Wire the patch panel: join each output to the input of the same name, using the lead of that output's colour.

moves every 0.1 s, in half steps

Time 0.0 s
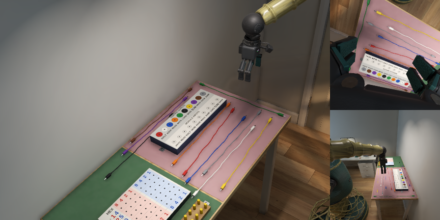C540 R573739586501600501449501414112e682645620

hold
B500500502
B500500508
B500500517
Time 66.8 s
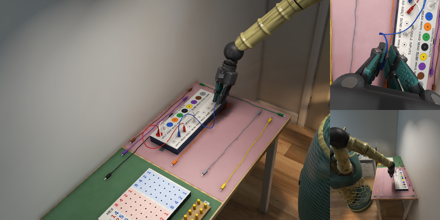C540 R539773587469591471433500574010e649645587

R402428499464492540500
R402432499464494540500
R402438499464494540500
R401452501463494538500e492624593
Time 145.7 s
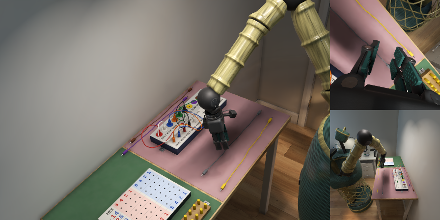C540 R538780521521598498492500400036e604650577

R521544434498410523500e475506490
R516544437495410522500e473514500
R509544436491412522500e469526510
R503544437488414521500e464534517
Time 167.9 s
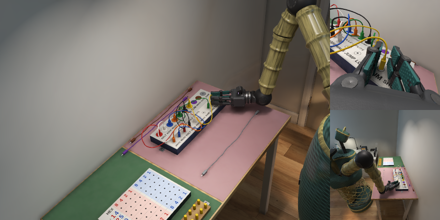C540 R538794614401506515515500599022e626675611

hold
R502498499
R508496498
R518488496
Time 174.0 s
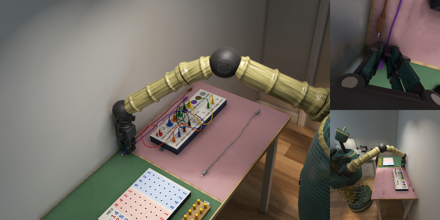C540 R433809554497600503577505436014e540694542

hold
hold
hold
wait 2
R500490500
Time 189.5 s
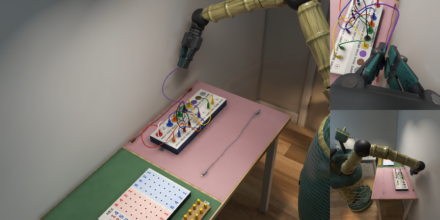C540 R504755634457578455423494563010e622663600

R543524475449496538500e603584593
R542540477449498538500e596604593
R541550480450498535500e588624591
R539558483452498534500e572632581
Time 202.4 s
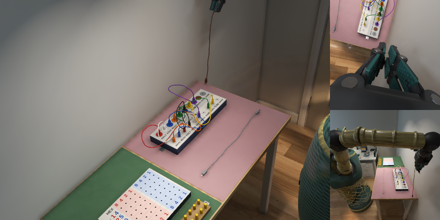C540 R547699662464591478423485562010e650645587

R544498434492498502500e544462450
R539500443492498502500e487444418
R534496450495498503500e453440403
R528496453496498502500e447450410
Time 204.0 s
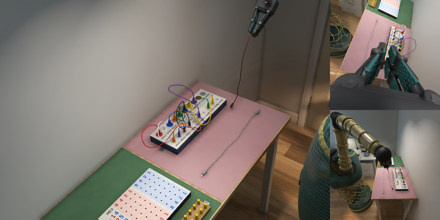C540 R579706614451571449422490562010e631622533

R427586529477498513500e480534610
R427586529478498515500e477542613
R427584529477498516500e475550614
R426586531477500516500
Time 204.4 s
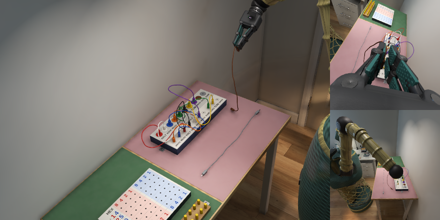C540 R564724620446556437422494562010e625631557

R424588532478500515500
R426590531478500515500
R426590531477500516500e468582609
R426590531477502516500e464590604
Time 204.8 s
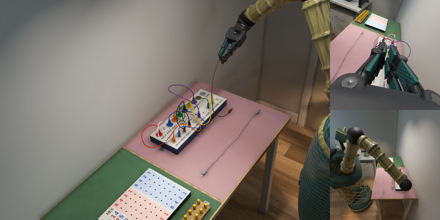C540 R550741626442540429421496562010e618647581

R426592531477502516500e467598601
R430592530478502515500e468606595
R434592525479502512500e468608585
R439588521481502511500e468604571
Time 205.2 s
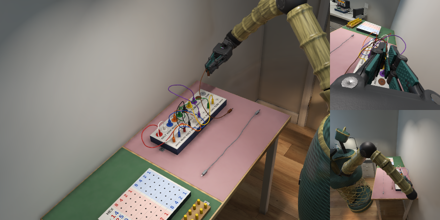C540 R533763633439519423422499562010e610669601

R449582509485502510500e469590555
R462576496490502507500e471572536
R473562486
R481548483
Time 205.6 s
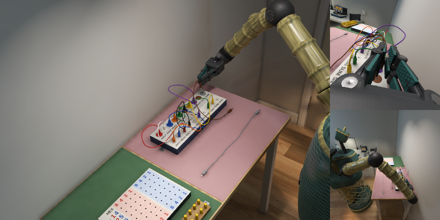C540 R525778633438509422422500562010e604685610

R488532484
R493520490
R497508495
hold
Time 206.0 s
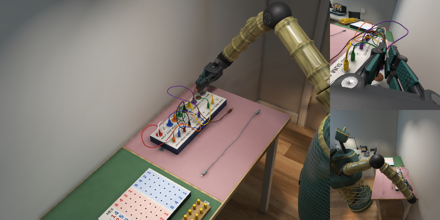C540 R523785631438510423422500563010e602688610

hold
R499498498
hold
R497506499
R493518499
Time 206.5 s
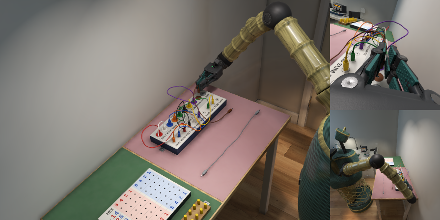C540 R522785631438510422422500563010e602688610

R493524499
R496522500
R500516500
R501514497e489512501
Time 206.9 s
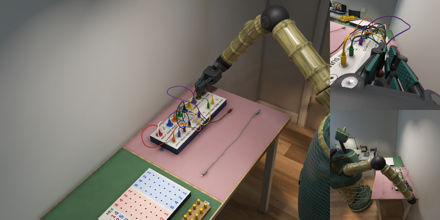C540 R521790631438510422422500563010e601692612

R499510498
hold
hold
hold
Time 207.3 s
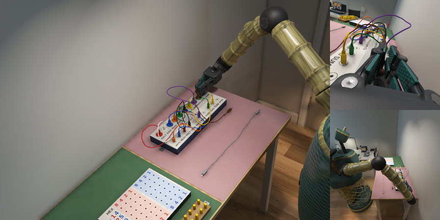C540 R521791631438509422422500563010e600693612

hold
hold
hold
R499498498
R499494498
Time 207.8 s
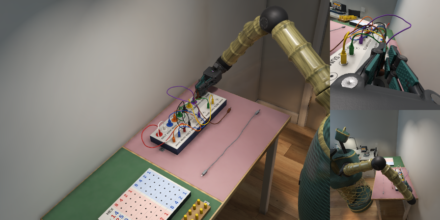C540 R521791631438510422422500563010e600693612

R498494496
R497496495
R497500495
R496502497
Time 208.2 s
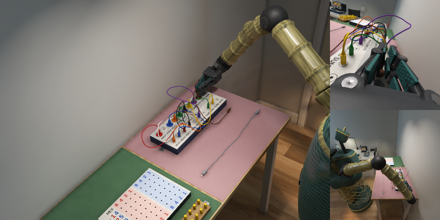C540 R521791630438510423422500563010e600692611

R498506496
R499510498
R499510498
hold
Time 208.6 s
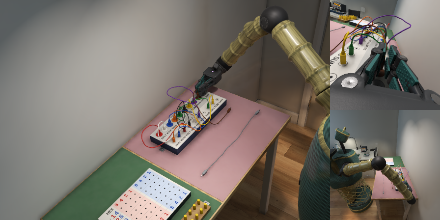C540 R521791630438509422422500563010e600693612

hold
R499504498
R499500498
hold
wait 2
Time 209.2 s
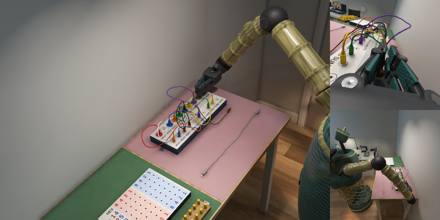C540 R521791630438510422422500563010e600692612

hold
R499502498
R499504498
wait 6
R500504496
R498504496
R496504497
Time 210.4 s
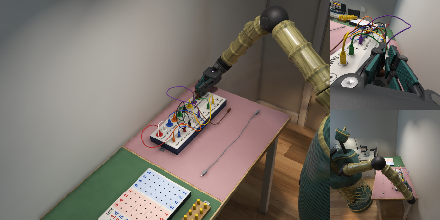C540 R521791630437509423422499563010e600692612

hold
R496504500
hold
R498504501
hold
R501504502
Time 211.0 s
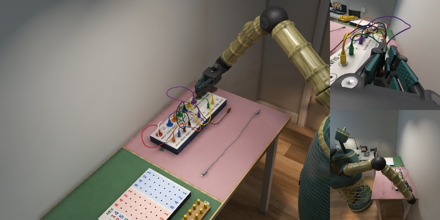C540 R521791630438509422422500562010e600693612

hold
R502504499
hold
R504504498
hold
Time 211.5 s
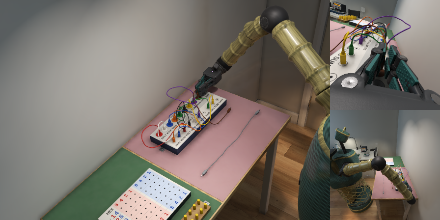C540 R521791630437509422422499563010e600693612

R502504495
hold
R500504496
R498504496
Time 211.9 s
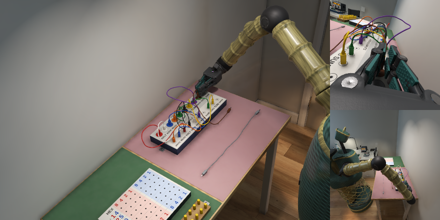C540 R521791630437509423422499563010e600692612

R497504495
R497504493
R496504495
R494504496
R492504497
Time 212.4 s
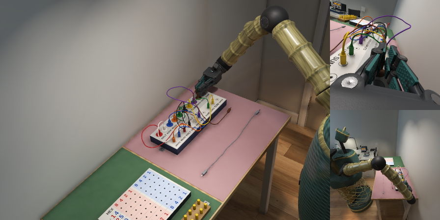C540 R521791630438510422422500563010e600692612

hold
R494504501
hold
R493504503
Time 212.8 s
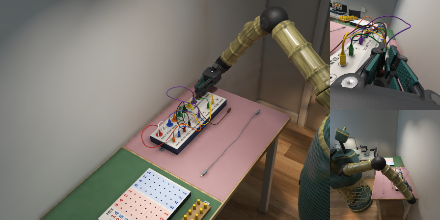C540 R521791630438510422422501562010e600693612

R495504504
R498504505
R500504504504500503500
R502504504504498503500
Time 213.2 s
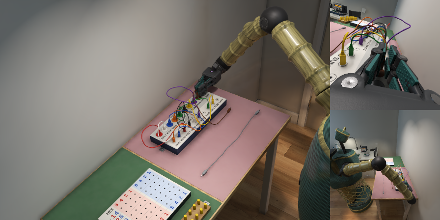C540 R521791630439509422421501562010e600694612

R503504501503498501500
R504504498503498501500
R505504496502496499500
hold
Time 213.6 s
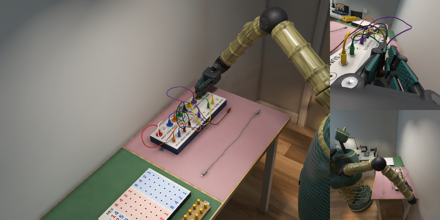C540 R521791630440509421420499561010e600694612

hold
R504506498
R506506499
R508506498
hold
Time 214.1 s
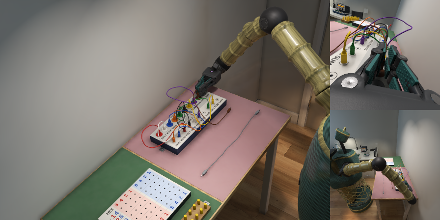C540 R521791630440508420420499560010e600694613

R509506496
R509506496
R509506496
R505506497499500498500
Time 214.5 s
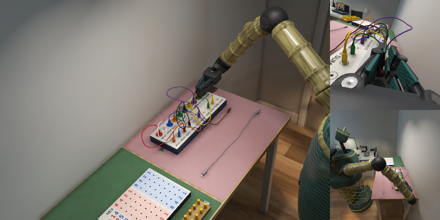C540 R522791630440509421420498560010e600694613

R502504499500500500500
R498502501501502497500
R497500504501506497500
R497498504
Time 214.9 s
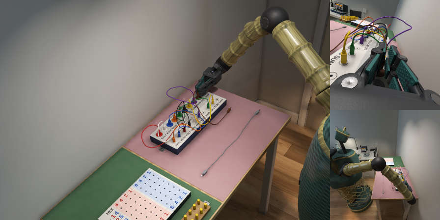C540 R521791630438508422422498562010e601693613

R497500504
R496502502
R498504501
R498504501503500501500
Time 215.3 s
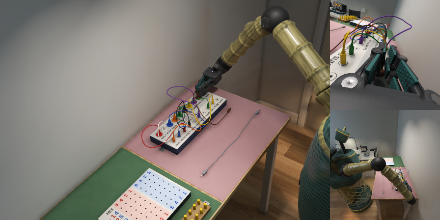C540 R521791630438508422422498562010e601693613

R500504500
hold
R497506499
R498504496500498500500
R497504495
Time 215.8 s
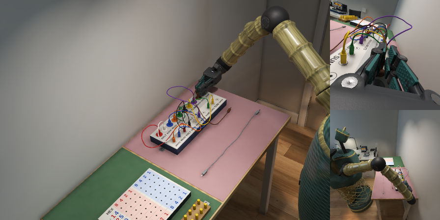C540 R521791630438509422421498562010e601693613

hold
R496504491
R495504489
R495504489
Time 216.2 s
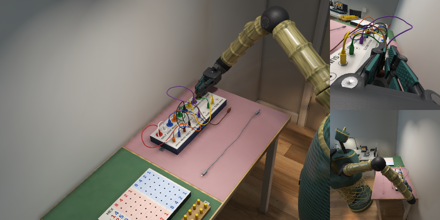C540 R521791630438509422421498562010e601693613

R494504492
hold
hold
R491502491
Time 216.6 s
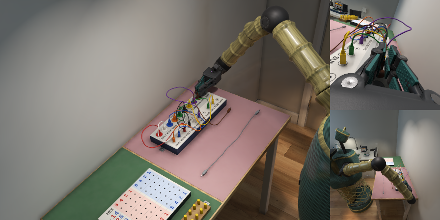C540 R521791629439509422421498562010e601693612

R490504494500500500500
R494504496
R496504500502502499500
R497506499
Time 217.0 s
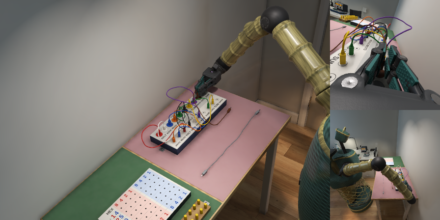C540 R521791630439509422421499562010e600693612

R497508499502500499500
R496506500
R493504499
R490500498
